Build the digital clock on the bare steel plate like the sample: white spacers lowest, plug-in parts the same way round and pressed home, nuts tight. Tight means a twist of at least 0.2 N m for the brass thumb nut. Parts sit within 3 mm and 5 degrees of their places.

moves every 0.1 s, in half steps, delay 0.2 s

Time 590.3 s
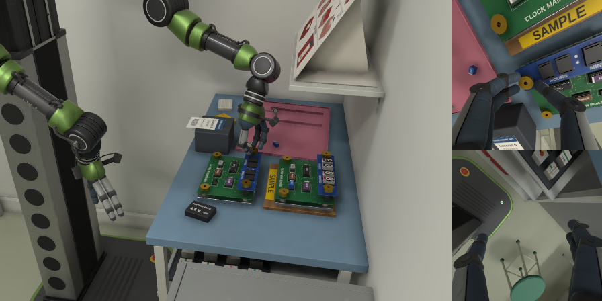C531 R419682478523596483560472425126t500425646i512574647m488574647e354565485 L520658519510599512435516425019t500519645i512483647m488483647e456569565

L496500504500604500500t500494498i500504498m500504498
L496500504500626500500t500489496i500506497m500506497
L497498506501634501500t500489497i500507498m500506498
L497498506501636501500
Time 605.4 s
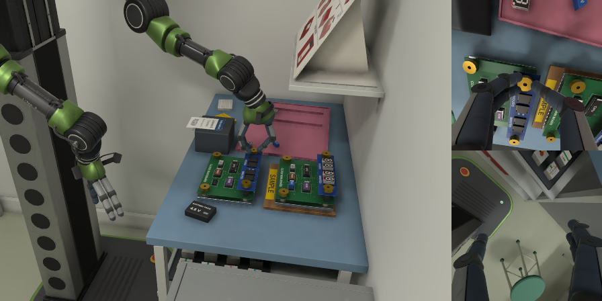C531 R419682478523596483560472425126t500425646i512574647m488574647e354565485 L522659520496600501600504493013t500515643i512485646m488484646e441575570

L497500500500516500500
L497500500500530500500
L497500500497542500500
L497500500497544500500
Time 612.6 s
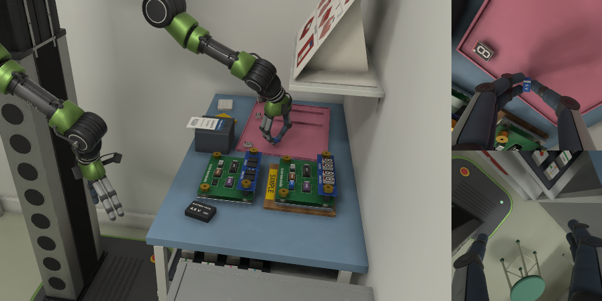C531 R419682478523596483560472425126t500425646i512574647m488574647e354565485 L537664548500600500591500541007t500513645i512488646m488488646e447574573

L387460401500536500500
L390472395499536501500
L398490387499536501500
L408506380499536501500
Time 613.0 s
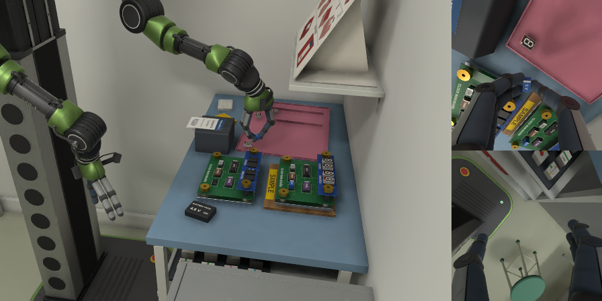C531 R419682478523596483560472425126t500425646i512574647m488574647e354565485 L517655530501600501598499520007t500513645i512488646m488488646e433578576

L417520374499536501500
L421530373499536501500
L430534381499532501500
L438534395499528501500
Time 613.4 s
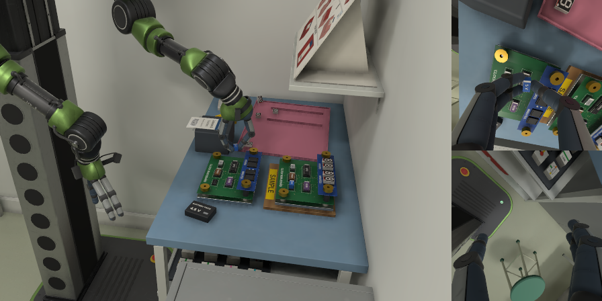C531 R419682478523596483560472425126t500425646i512574647m488574647e354565485 L504657512501600501600499502007t500513645i512488646m488488646e431577572

L452530418497522500500
L465526442499516501500
L479516467499510501500
hold
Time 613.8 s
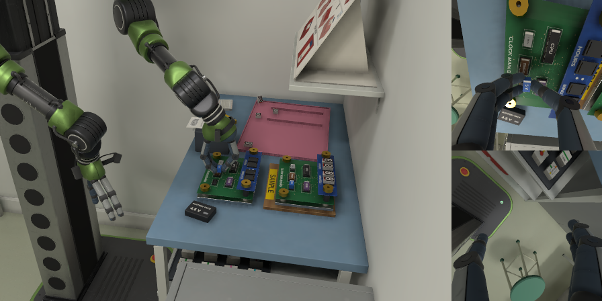C531 R419682478523596483560472425126t500425646i512574647m488574647e354565485 L494662494501600500599499486007t500513645i512488646m488488646e433575564

hold
hold
hold
hold
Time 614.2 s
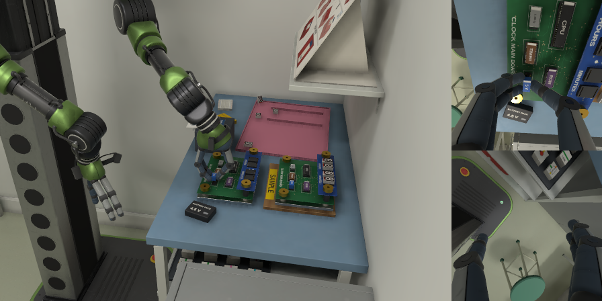C531 R419682478523596483560472425126t500425646i512574647m488574647e354565485 L493664491500600500599500483007t500513645i512488646m488488646e433575562

hold
L500500503
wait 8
L501502501
L501504501499502499500
L500506503
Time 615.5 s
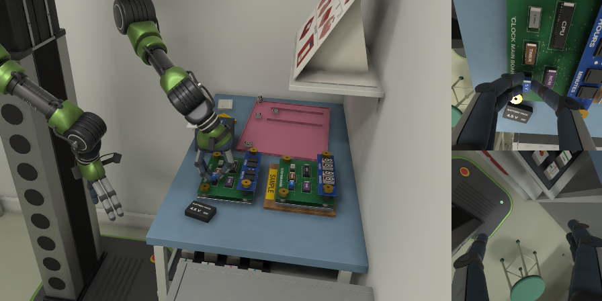C531 R419682478523596483560472425126t500425646i512574647m488574647e354565485 L493664492500600500599500483007t500513645i512488646m488488646e434575562

L500506503
L500506503
L499506501
L499506501
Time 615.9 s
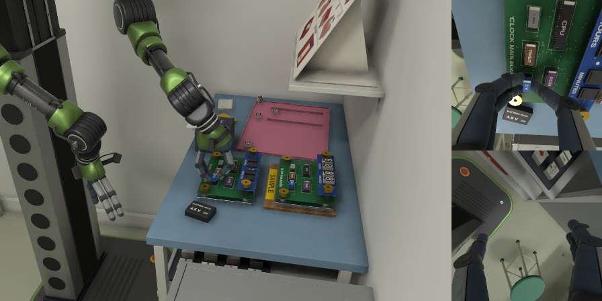C531 R419682478523596483560472425126t500425646i512574647m488574647e354565485 L493665492500600499598499482007t500513645i512488646m488488646e434575562

L499506501
hold
L499502501
hold
